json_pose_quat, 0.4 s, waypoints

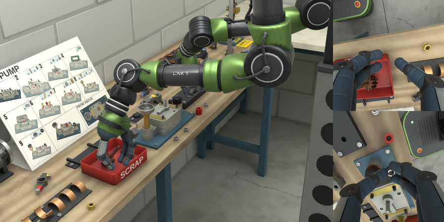R 405 -95 902, -2 0 -100, -95 31 2, 1, tips 0 -9 145, 12 9 147, -12 10 146. L 373 353 892, 0 0 -100, 27 96 0, 20, tips 0 19 145, 12 -18 147, -12 -18 147. Base. Camera -284 1150 1578, 47 -75 -47, -86 -51 -3
{"right": {"position": [0.405, -0.095, 0.902], "rotation": [0.010, 0.587, -0.809, -0.005], "gripper": 0.001, "thumb": [0.000, -0.009, 0.145], "index": [0.012, 0.009, 0.147], "middle": [-0.012, 0.010, 0.146]}, "left": {"position": [0.373, 0.353, 0.892], "rotation": [0.002, -0.136, -0.991, 0.000], "gripper": 0.020, "thumb": [0.000, 0.019, 0.145], "index": [0.012, -0.018, 0.147], "middle": [-0.012, -0.018, 0.147]}, "base": [0.000, 0.000, 0.000]}

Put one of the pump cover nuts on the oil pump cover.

{"right": {"position": [0.416, 0.020, 0.923], "rotation": [0.017, 0.686, -0.727, -0.016], "gripper": 0.000, "thumb": [0.000, -0.002, 0.142], "index": [0.012, 0.001, 0.143], "middle": [-0.012, 0.003, 0.143]}, "left": {"position": [0.372, 0.353, 0.892], "thumb": [0.000, 0.019, 0.146]}}
